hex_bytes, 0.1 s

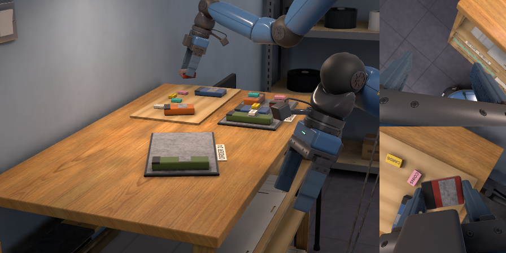R -13 437 1931, -34 94 -6, -23 -2 97, 62. L 174 434 927, -37 92 -14, -16 8 98, 94. Base. Camera 512, 0 31 95, 100 2 0

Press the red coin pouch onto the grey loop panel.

8477097B278A7E28156F8800800800800800800000800800800
